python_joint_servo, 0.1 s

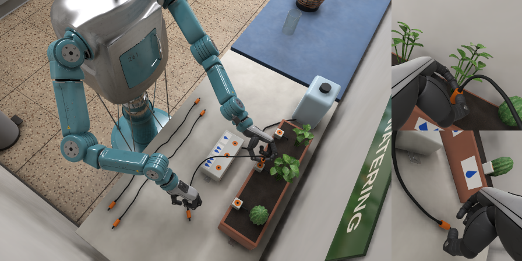R joints 43 38 -36 86 30 -61 -4, 609 -322 889, 17 -34 -93, 90 44 1, 13, tips 17 27 106, 17 67 108, 7 44 74. L joints 63 -9 -45 40 -15 -30 125, 748 -58 1004, 56 -72 -41, -79 -61 0, 3, tips 19 -33 107, 20 -57 108, 6 -46 62. Torso joints 334. Base. Camera 773 -510 1914, -28 39 -88, 79 61 2
right.servo_j([0.756, 0.661, -0.630, 1.498, 0.519, -1.059, -0.078])
right.gripper.move(0.013)
right.move_thumb(0.017, 0.027, 0.106)
right.move_index(0.017, 0.067, 0.108)
right.move_middle(0.007, 0.044, 0.074)
left.servo_j([1.103, -0.165, -0.783, 0.702, -0.259, -0.522, 2.183])
left.gripper.move(0.003)
left.move_thumb(0.019, -0.033, 0.107)
left.move_index(0.020, -0.057, 0.108)
left.move_middle(0.006, -0.046, 0.062)
torso.move(0.334)
base.move(0.000, 0.000, 0.000)

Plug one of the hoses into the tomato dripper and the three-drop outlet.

right.servo_j([0.754, 0.664, -0.639, 1.500, 0.501, -1.057, -0.086])
right.gripper.move(0.014)
right.move_index(0.018, 0.067, 0.108)
right.move_middle(0.007, 0.044, 0.075)
left.gripper.move(0.000)
left.move_thumb(0.020, -0.042, 0.103)
left.move_index(0.021, -0.047, 0.102)
